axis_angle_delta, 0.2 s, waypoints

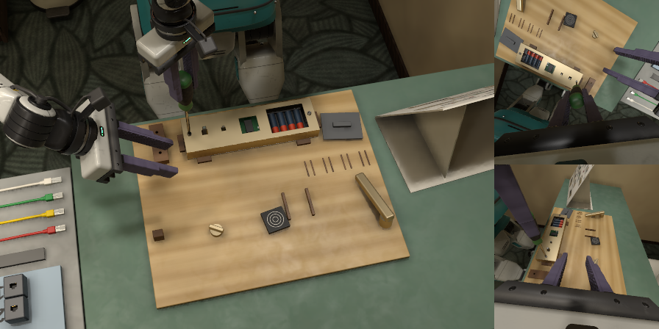R 465 -157 980, 0 71 -71, 100 0 0, 46. L 350 -105 1020, 2 1 -100, 58 -82 0, 29. Base. Camera 957 -140 1904, -43 12 -89, 21 98 3

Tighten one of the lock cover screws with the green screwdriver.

left position: 0.0 0.0 -0.3; gripper: 1.9
